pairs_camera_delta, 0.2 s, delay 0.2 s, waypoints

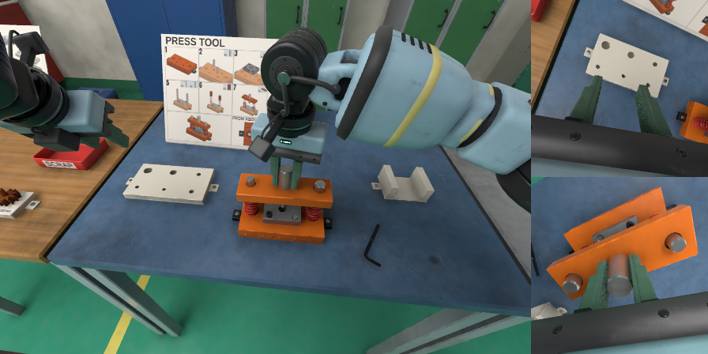R 37 6 442, 0 70 71, -96 -21 21, 24. L -276 -64 411, -1 19 98, 100 -3 2, 42. Base. Head 7 46. Camera 456, 0 -70 -72

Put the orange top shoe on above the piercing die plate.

R: position x=+0 y=+6 z=+6 rotation rx=-0.1 ry=+0.0 rz=-0.2 grip=-24 | L: position x=-1 y=+1 z=-1 rotation rx=+0.1 ry=+0.0 rz=+0.3 | base forward=+1 left=+0 turn_left=+0.0 | head pan=-0.1 tilt=+0.0
